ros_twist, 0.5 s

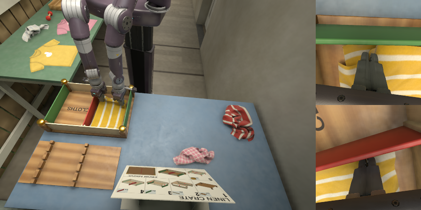R 409 -60 853, 7 0 -100, -100 -7 -7, 3. L 399 72 854, 7 1 -100, 100 7 7, 3. Base. Camera 861 390 1644, -55 -10 -83, -27 96 6

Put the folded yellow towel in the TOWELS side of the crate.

right_twist: {linear: {x: -0.023, y: -0.005, z: -0.021}, angular: {x: 0.01, y: -0.11, z: -0.01}}
right_gripper: {position: 0.000}
left_twist: {linear: {x: -0.025, y: -0.006, z: -0.021}, angular: {x: 0.00, y: -0.11, z: 0.00}}
left_gripper: {position: 0.000}
cmd_vel: {linear: {x: 0.000, y: 0.000}, angular: {z: 0.000}}
